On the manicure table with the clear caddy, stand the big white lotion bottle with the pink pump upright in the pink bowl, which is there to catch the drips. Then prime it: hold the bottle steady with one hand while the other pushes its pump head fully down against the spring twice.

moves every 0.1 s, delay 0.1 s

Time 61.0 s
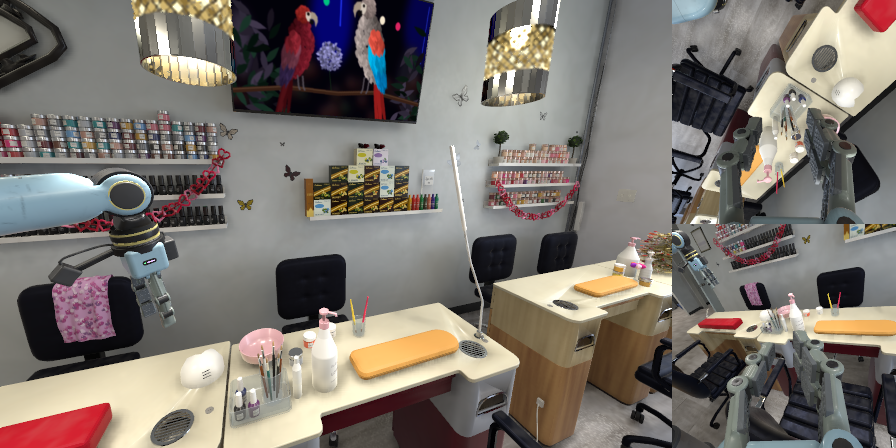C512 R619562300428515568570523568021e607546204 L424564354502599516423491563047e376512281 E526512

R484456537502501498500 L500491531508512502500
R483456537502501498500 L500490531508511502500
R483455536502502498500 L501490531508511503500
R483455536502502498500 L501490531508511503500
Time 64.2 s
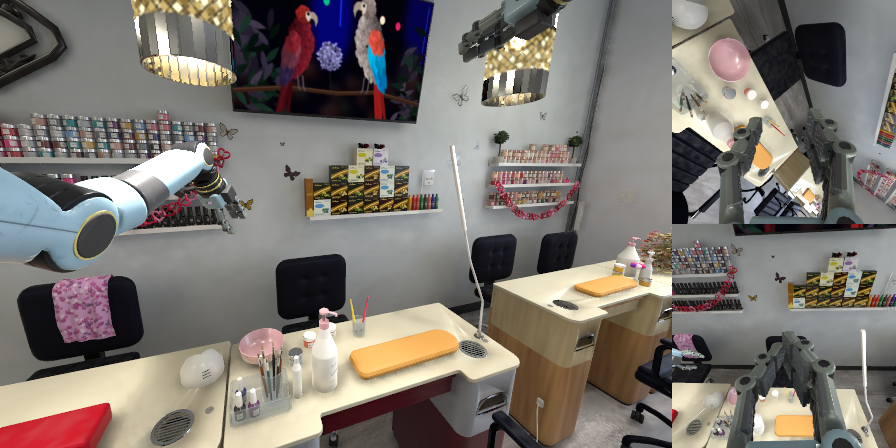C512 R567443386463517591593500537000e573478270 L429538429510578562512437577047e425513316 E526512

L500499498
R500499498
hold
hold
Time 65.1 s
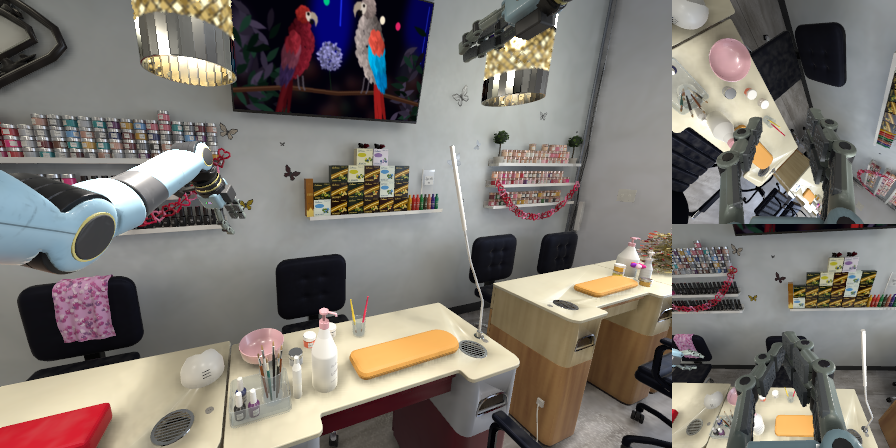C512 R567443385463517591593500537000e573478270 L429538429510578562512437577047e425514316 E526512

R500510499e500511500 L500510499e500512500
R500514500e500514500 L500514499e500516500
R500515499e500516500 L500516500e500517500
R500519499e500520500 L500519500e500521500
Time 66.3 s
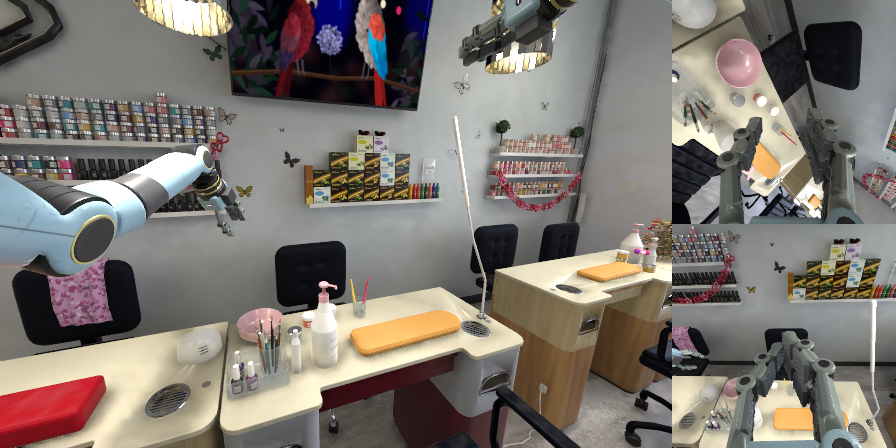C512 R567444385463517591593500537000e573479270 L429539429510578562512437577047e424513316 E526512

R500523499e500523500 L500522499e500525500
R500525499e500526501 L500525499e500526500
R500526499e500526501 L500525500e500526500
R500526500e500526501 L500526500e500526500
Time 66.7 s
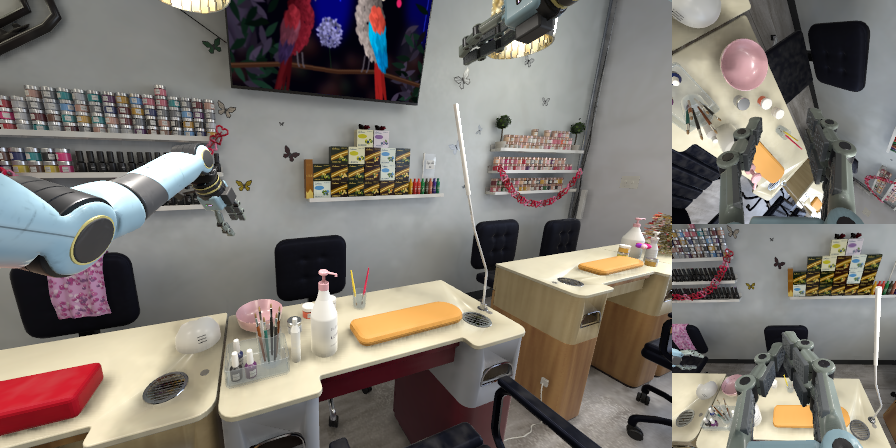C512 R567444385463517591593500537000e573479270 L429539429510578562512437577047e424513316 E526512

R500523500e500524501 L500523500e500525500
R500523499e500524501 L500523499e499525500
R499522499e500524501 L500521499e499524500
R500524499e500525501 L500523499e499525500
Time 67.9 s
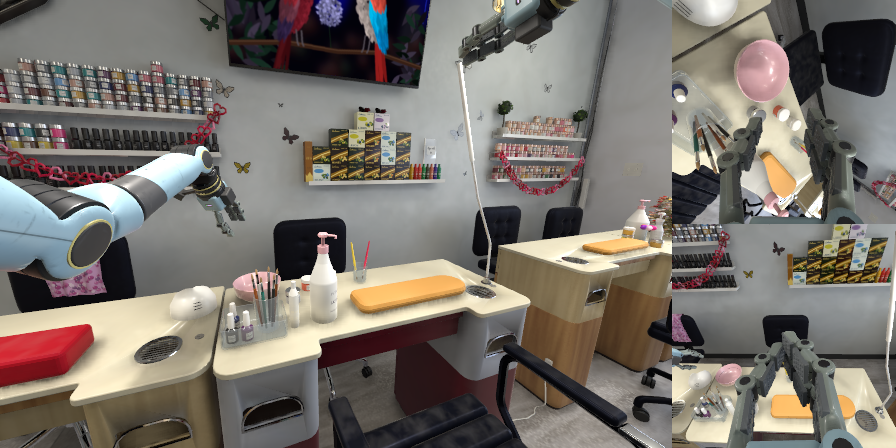C512 R567444385463517591593500537000e573482271 L429539428510578562512437577047e424515316 E526512

R500520499e501523502 L500521499e499524501
R500522499e501525502 L500522499e500524501
R500521499e501524502 L500521500e499524501
R500523499e500525502 L500522500e499525501
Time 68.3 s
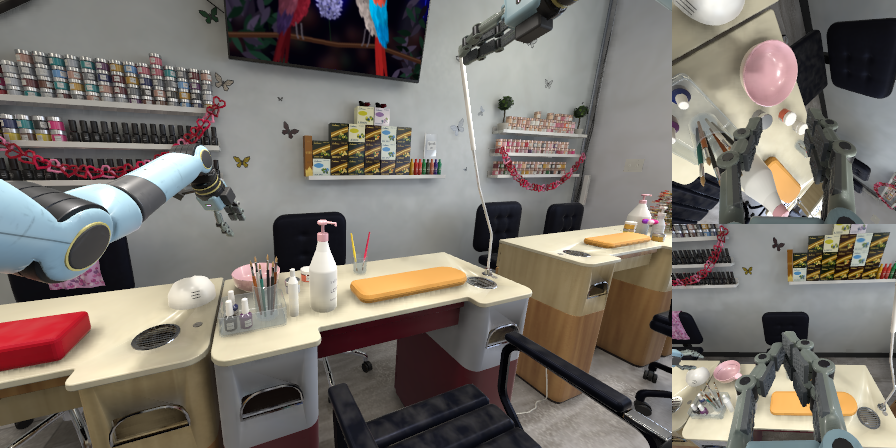C512 R567444385463517591593500537000e573481271 L429539428510578562512437577047e423515316 E526512

R500523499e501526502 L500523500500500501500e499525501
R500522500e501525502 L500522499e499525501
R500523500e500526503 L500523499e498525500
R500521499e501524503 L499521499e498524501
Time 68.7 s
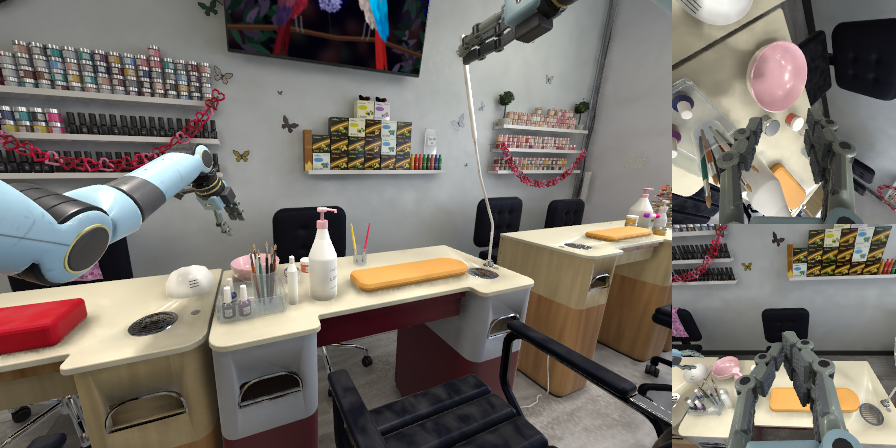C512 R567444385463517591593500537000e573482272 L429539428509578562512437577047e423515316 E526512

R500522499e501525503 L499521500e498524501
R500521499e501525503 L500521500e498525501
R500522499e501526503 L500522499e498526501
R499520499e501525503 L500521499e497525501
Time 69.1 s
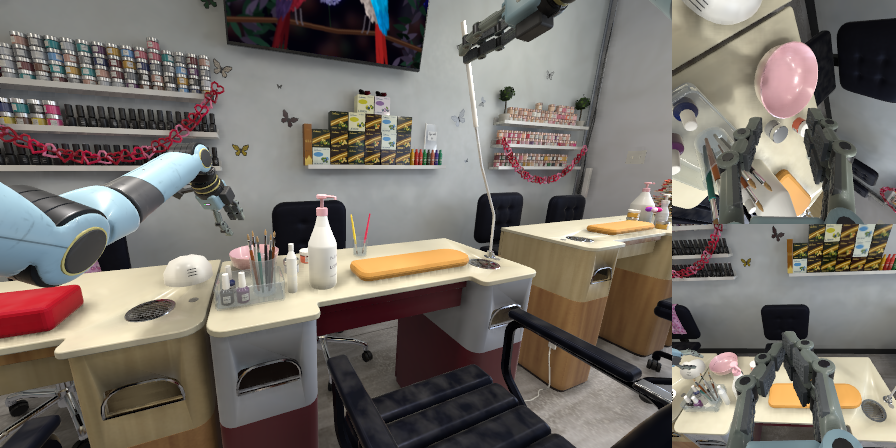C512 R567443384463517591593500537000e573483273 L429538427509578562512437577047e422516316 E526512

R499518499e501522503 L500518499e497523501
R499514499e501519503 L501514500e498521502
R500511499e501514503 L500510500e498516502
R500507499 L500507499e499511501
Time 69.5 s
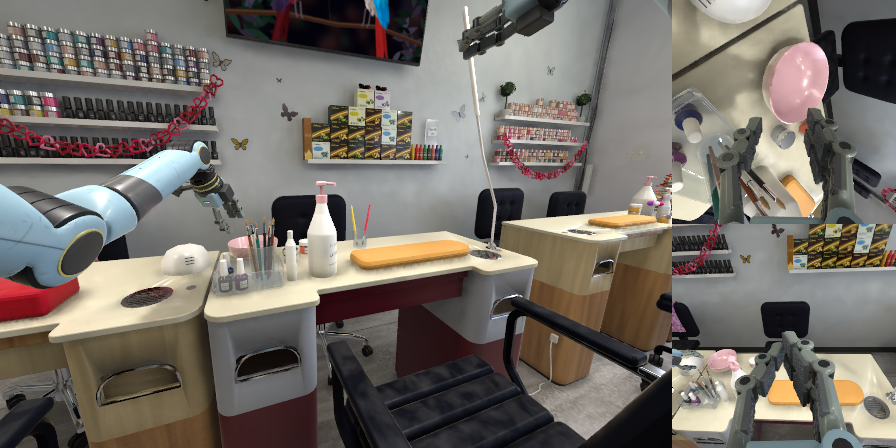C512 R566442384463517591593500537000e573484274 L429537427509578562512437577047e421517316 E526512

R500502498
L500501499
hold
L500501500
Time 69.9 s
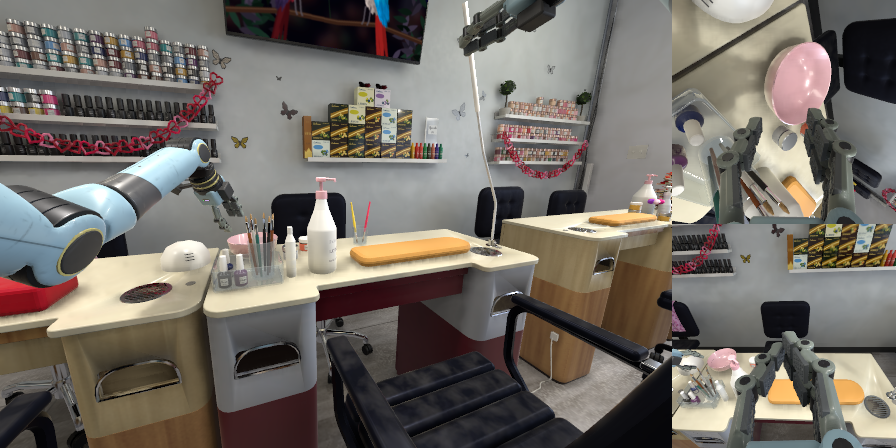C512 R566441384463517591593500537000e573484274 L429536427509578562512437577047e420517316 E526512

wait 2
L500500499
R500506500e500506501 L500506500e499507500
R501515501e501516502 L500515500e498516500
R501523501e501525504 L500523500e498524501
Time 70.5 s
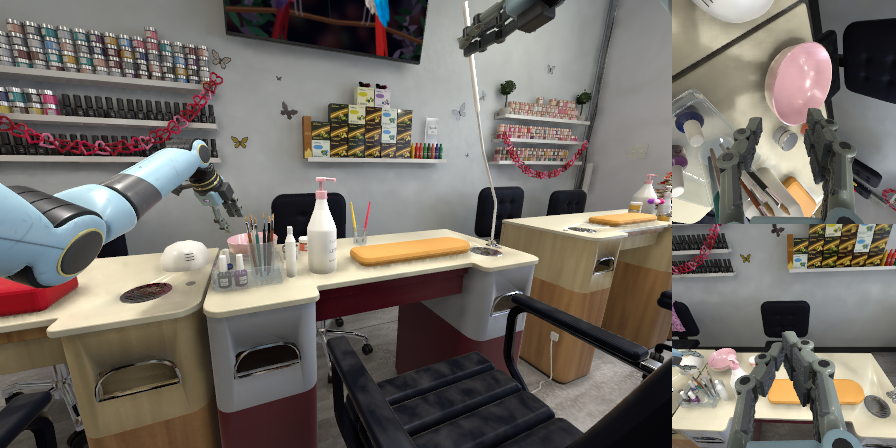C512 R566441384463517591593500537000e573484274 L428536427509578562512437577047e420517316 E526512

R500522500e501525504 L500521500e497524501
R499514498e500519503 L500514499e497518501
R498503497 Le498509500
L500499499
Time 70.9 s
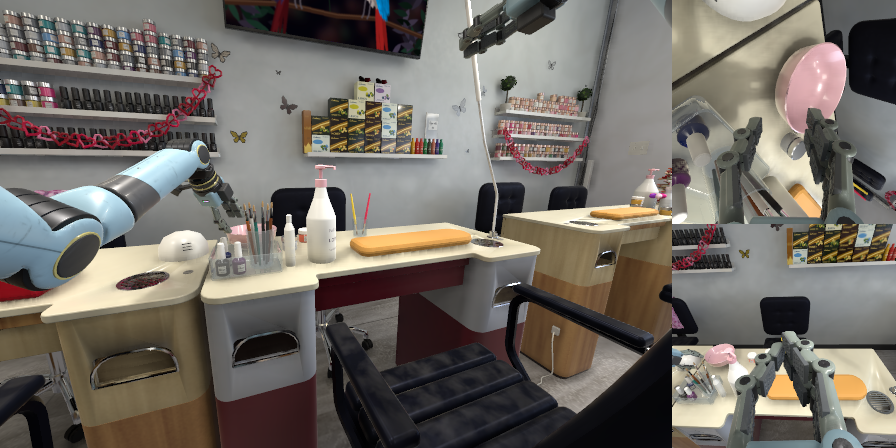C512 R566442384463518591593500537000e573486275 L428537427509578562512437577047e419519316 E526512

hold
hold
hold
L500502500
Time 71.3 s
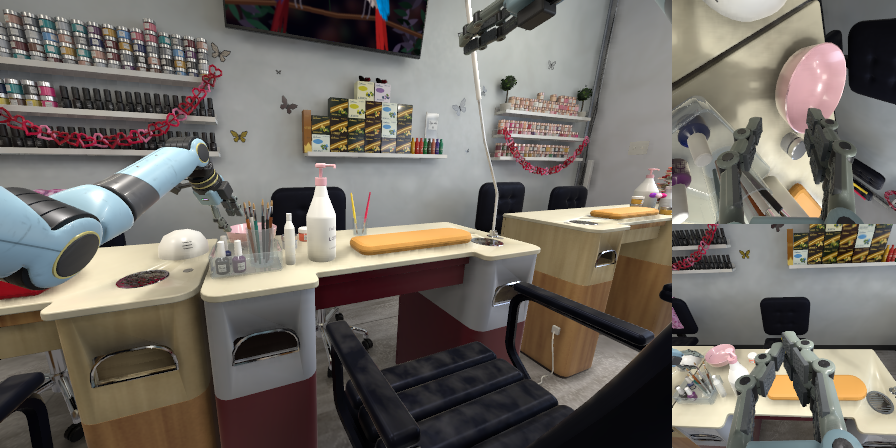C512 R566440383463517591593500537000e573485275 L428536426509578562512437577047e419518316 E526512

L501508504501499499500
L503516510502498499500
L504524517502498499500
L504528522502498500500
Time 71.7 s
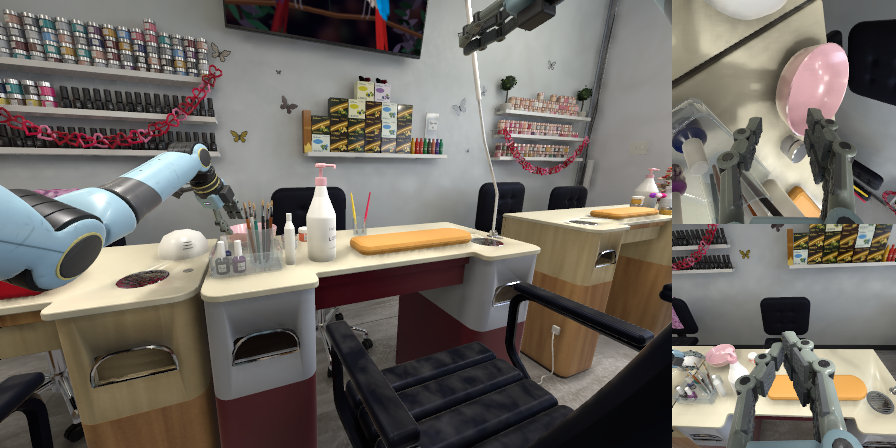C512 R566440383463517591593500537000e573485275 L429539428509577563511436576047e420518316 E526512

L504528523502498500500
L503525522
L502519517
L501513512
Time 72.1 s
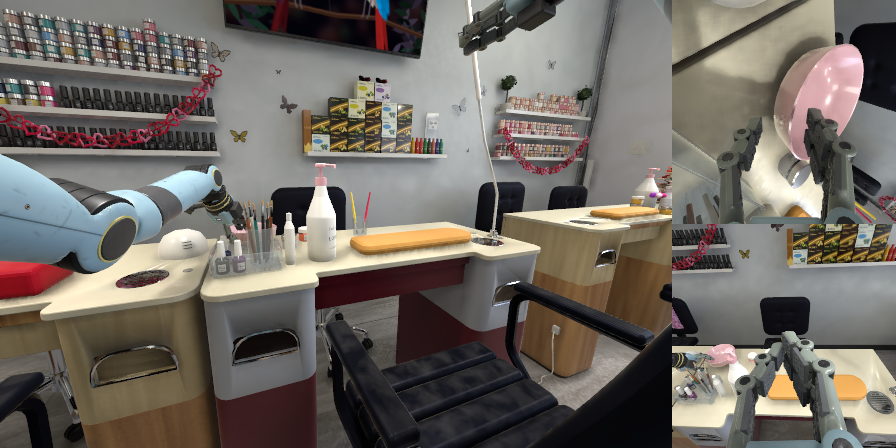C512 R566441383463517591593500537000e573485275 L430550437508576564509435576047e429514321 E526512

L501507507
L501503504
hold
L499499500500500500500
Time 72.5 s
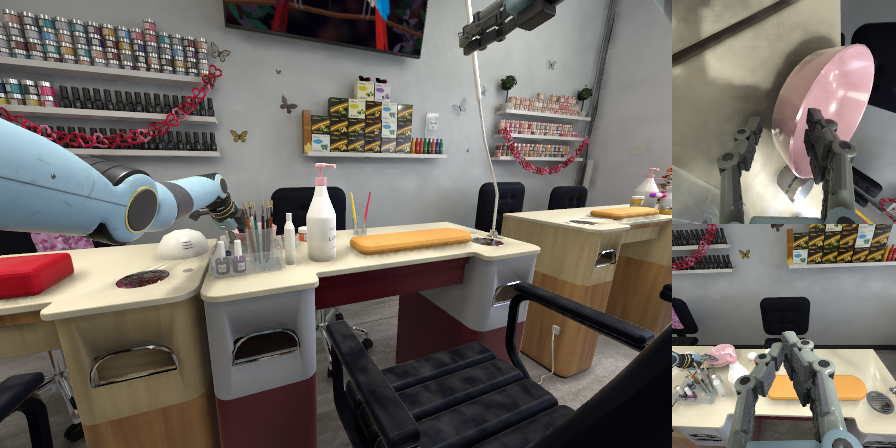C512 R566441383463517591593500537000e573485275 L431554441508576565509435575047e433508324 E526512

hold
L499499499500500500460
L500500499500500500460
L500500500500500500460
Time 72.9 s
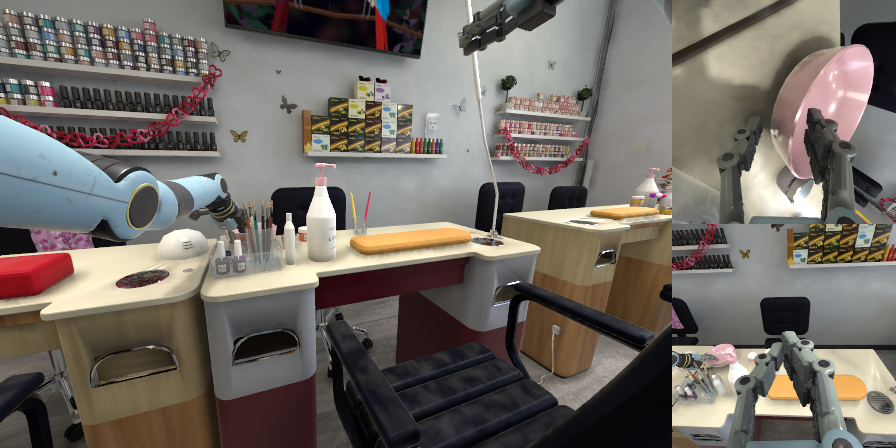C512 R566441383463517591593500537000e573485275 L431554441508576564509435575047e433507324 E526512

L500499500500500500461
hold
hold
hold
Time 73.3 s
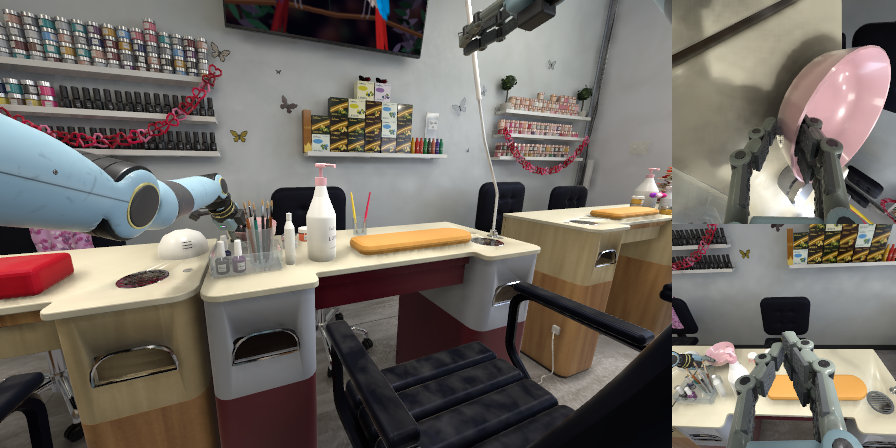C512 R566441383463517591593500537000e573485275 L431555441508576564509435576014e434507325 E526512

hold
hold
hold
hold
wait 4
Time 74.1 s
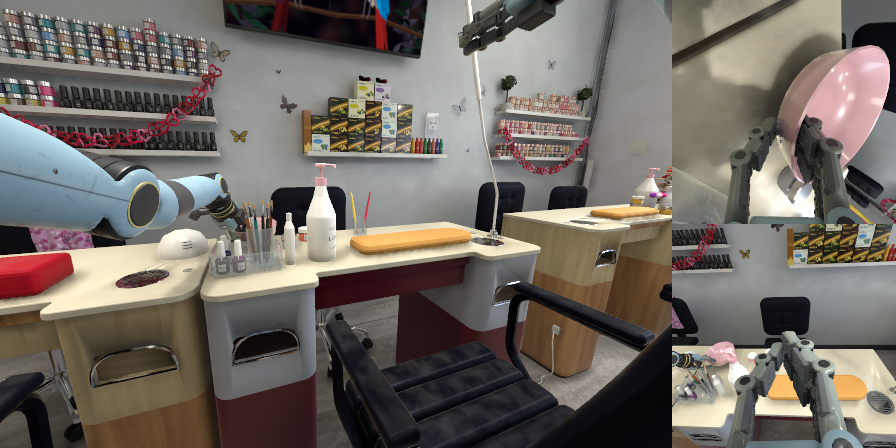C512 R566441383463517591593500537000e573485275 L431555441508576564509436576014e434507325 E526512

hold
hold
hold
hold
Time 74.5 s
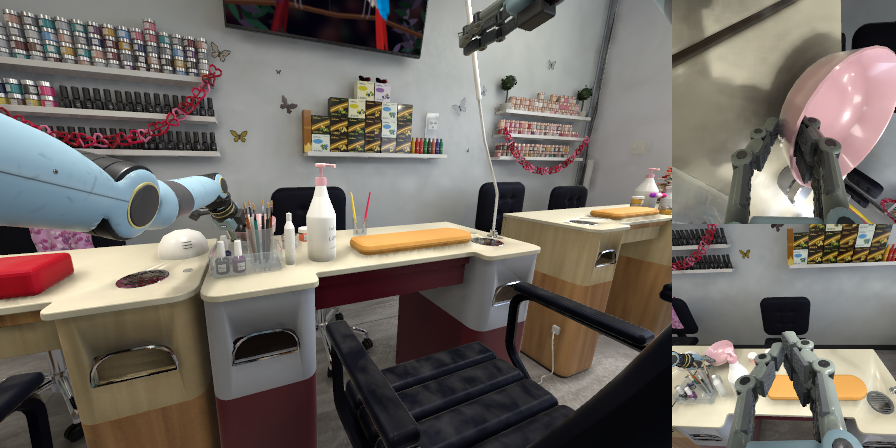C512 R566441383463517591593500537000e573485275 L431555441508576564509435576010e434507325 E526512

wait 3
L500498500
hold
hold
L499487498
L498475495500501500500
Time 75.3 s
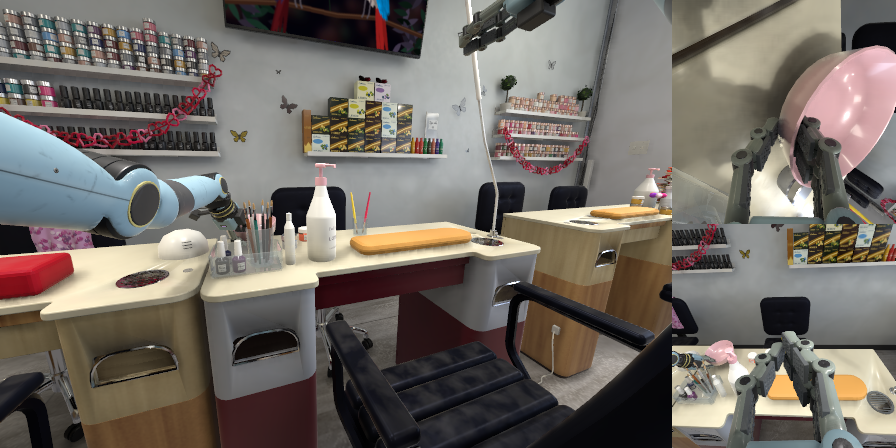C512 R566441383463517591593500537000e573485275 L431554441508576564509436576009e434506325 E526512

L496458491499501500500
L496449487498502500500
L496442485498502500500
L497443483497502500500
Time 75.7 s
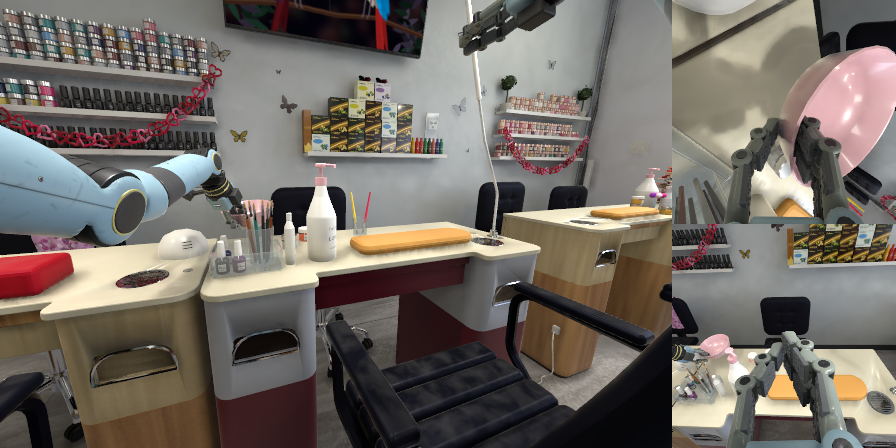C512 R566441383463517591593500537000e573485275 L429538437509578562511437577009e430508323 E526512

L499445480497502500500
L501446476497502501500
L504451469498502501500
L509456463498502500500
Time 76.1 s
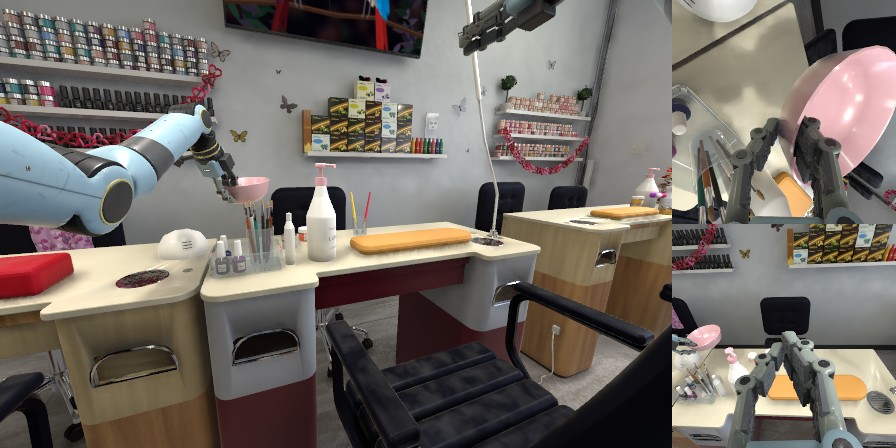C512 R566441383463517591593500537000e573485275 L429517429510580559513441579009e426505323 E526512

L517467458498502500500
L525477455499502500500
L531490453501502500500
L534498453503503499500
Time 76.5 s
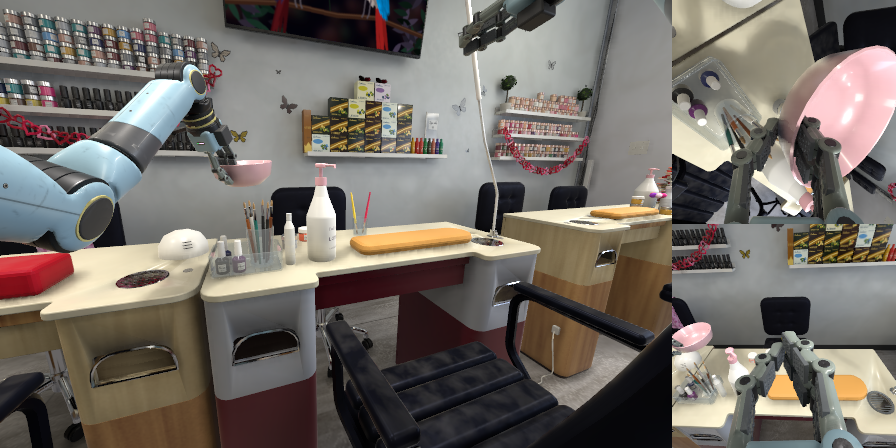C512 R566441383463517591593500537000e573485275 L437505413510581558515441579009e421509321 E526512

R500499499 L535503453505503498500
L535505454506503497500
L537508456507503497500
L539510458507502498500
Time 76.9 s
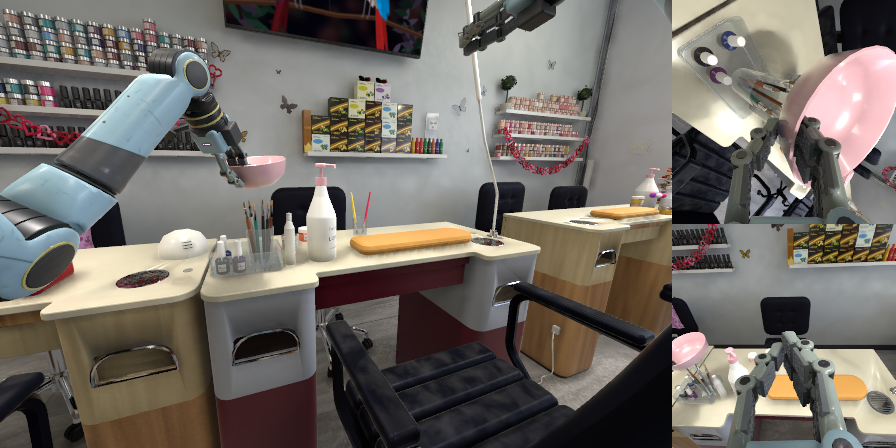C512 R566441383463517591593500537000e573485275 L451506395514576564516435574009e414519313 E526512

L542513461506502498500
L543515464505502498500
L545518468503502498500
L546521472503502499500
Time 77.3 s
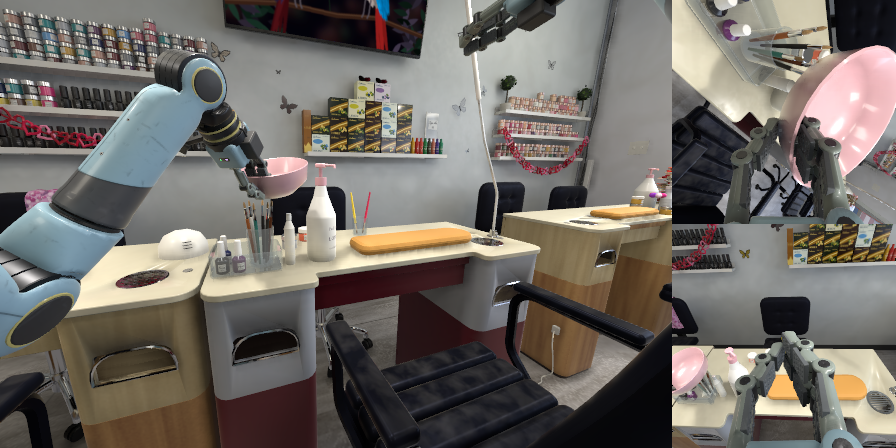C512 R566441383463517591593500537000e573485275 L467511380517570570516428568009e418531307 E526512

L548524477502501499500
L548527482
L548529489498500500500
L548531495496500501500
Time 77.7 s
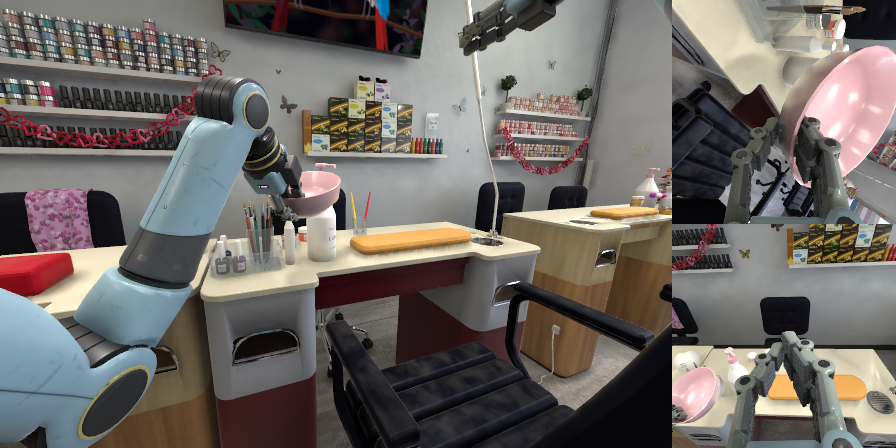C512 R566441383463517591593500537000e573485275 L486521372518568571516427566009e444547298 E526512

L548531501493500502500
L548530506491500502500
L545529515489500502500
L541529523488501503500
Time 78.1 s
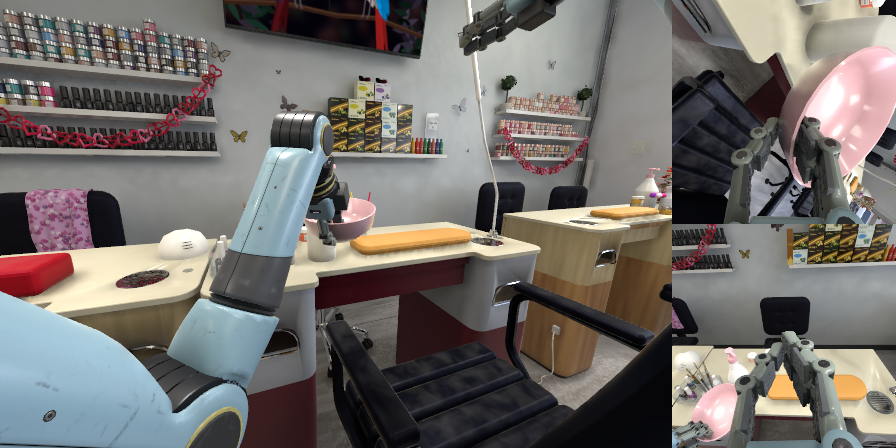C512 R566441383463517591593500537000e573485275 L505534373516577562518436575009e471550289 E526512

L535527532488501503500
L529525536489500502500
L521520531493500501500
L514515522
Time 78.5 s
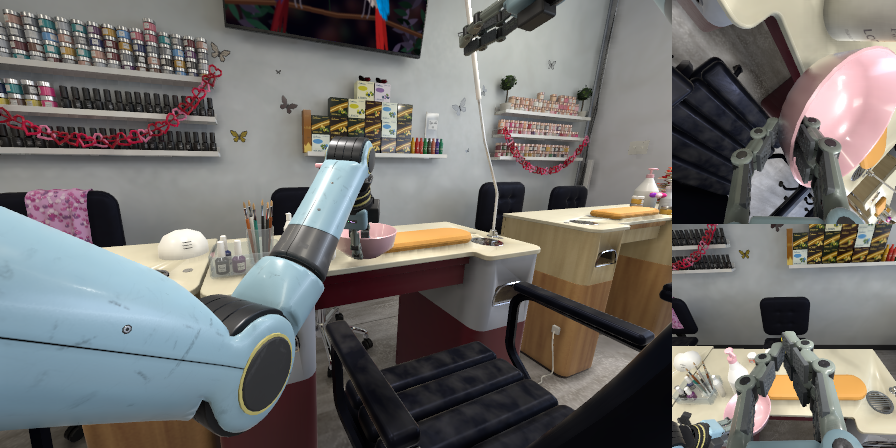C512 R566441383464517591593500537000e573485275 L518546386512587547521451585009e480539296 E526512

L507507511
hold
L499498501
hold
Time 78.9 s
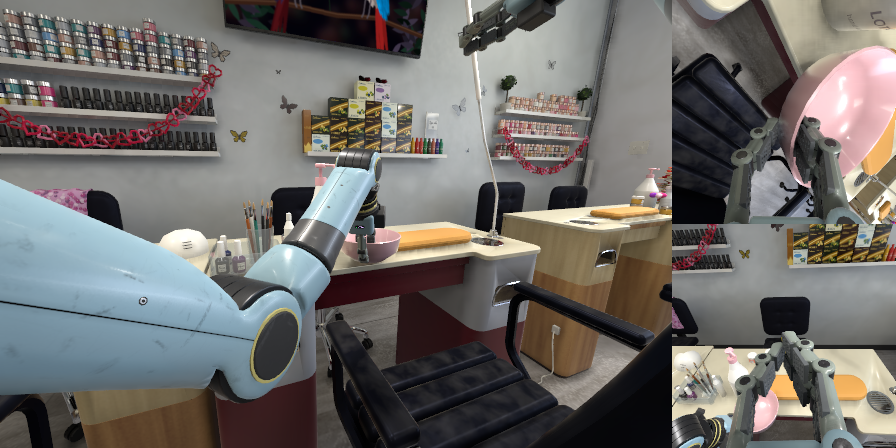C512 R566441383463517591593500537000e573485275 L521549390512587547521452585009e482535300 E526512

hold
hold
L499504501
L498509502
L497513504
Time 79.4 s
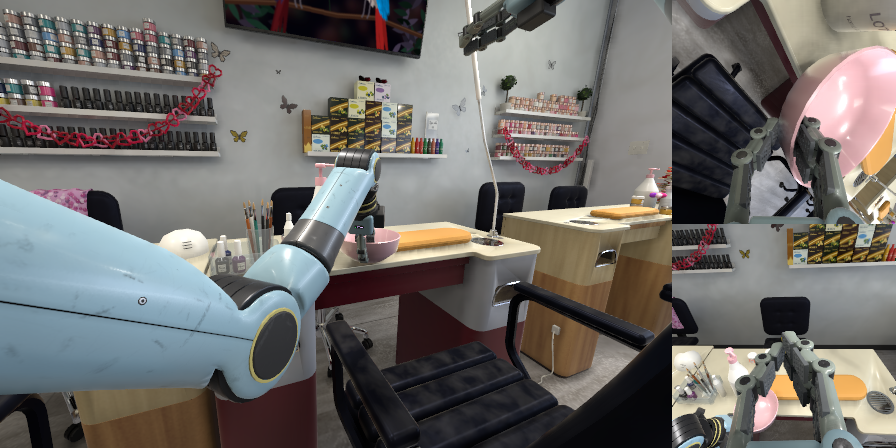C512 R566441383463517591593500537000e573485275 L521550390512587547521451585009e481536300 E526512

L497511506
L497508509
L498504513
L498500515
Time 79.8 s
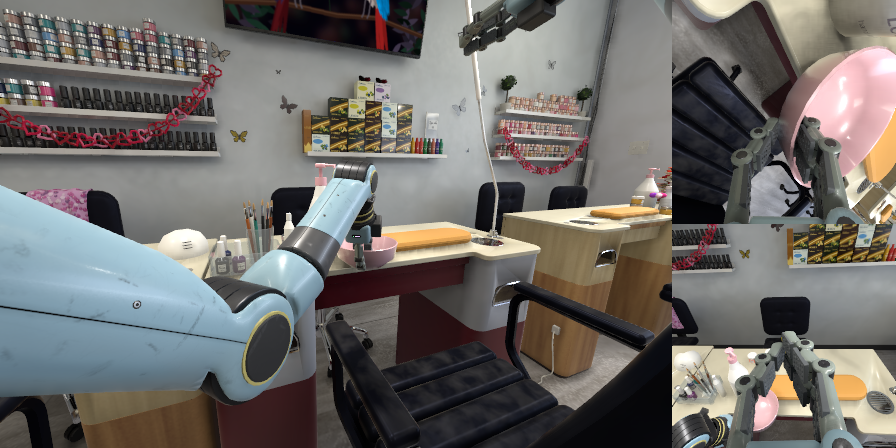C512 R566441383463517591593500537000e573485275 L520555393512588547521452585009e479536300 E526512

L498499514
L499500508
L500500502
L500501498
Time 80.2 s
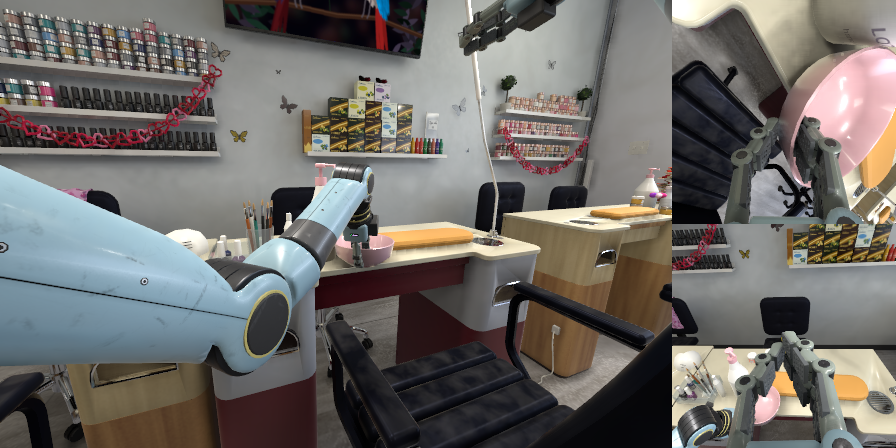C512 R566441383463517591593500537000e573485275 L519555398512587547521451585009e479533304 E526512

hold
hold
hold
hold
L500500500500500500528
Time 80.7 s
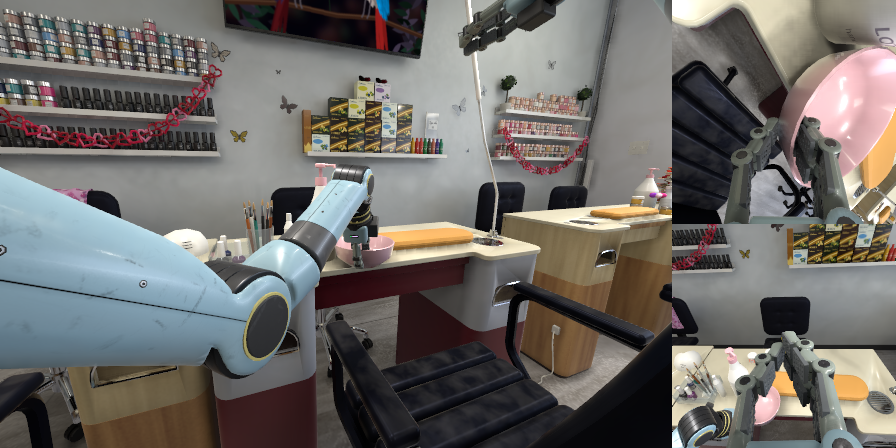C512 R566441383463517591593500537000e573485275 L519556398512587547521451585009e479533304 E526512

hold
hold
L500500499
hold
